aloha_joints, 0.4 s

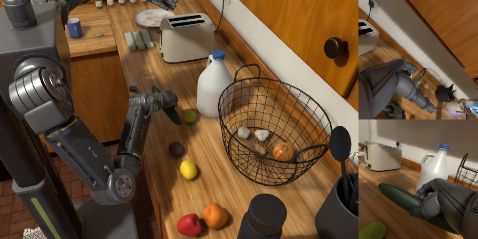R joints 21 27 -57 119 9 -53 62, 425 53 108, 8 52 -85, 94 25 23, 27, tips 13 20 104, 18 59 105, 3 60 105, -11 60 102, -23 60 92. L joints 71 66 -41 138 70 -66 143, 461 130 476, 35 -91 -23, -79 -42 44, 81, tips 13 10 103, 18 -89 104, 3 -89 105, -11 -90 102, -24 -88 86. Torso joints 885. Camera 237 -824 873, 20 69 -69, 96 -28 -1
[1.246, 1.160, -0.716, 2.401, 1.220, -1.152, 2.501, 1.00, 0.013, 0.010, 0.103, 0.018, -0.089, 0.104, 0.003, -0.089, 0.105, -0.011, -0.090, 0.102, -0.024, -0.088, 0.086, 0.368, 0.468, -0.994, 2.083, 0.156, -0.928, 1.081, 0.34, 0.013, 0.020, 0.104, 0.018, 0.059, 0.105, 0.003, 0.060, 0.105, -0.011, 0.060, 0.102, -0.023, 0.060, 0.092, 0.885]

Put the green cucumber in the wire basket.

[1.246, 1.161, -0.716, 2.403, 1.220, -1.153, 2.502, 1.00, 0.013, 0.010, 0.103, 0.018, -0.089, 0.104, 0.003, -0.089, 0.105, -0.011, -0.090, 0.102, -0.024, -0.088, 0.086, 0.449, 0.527, -0.936, 2.192, 0.278, -1.036, 1.108, 0.15, 0.015, 0.042, 0.097, 0.017, 0.047, 0.102, 0.003, 0.055, 0.103, -0.010, 0.058, 0.101, -0.023, 0.059, 0.092, 0.885]
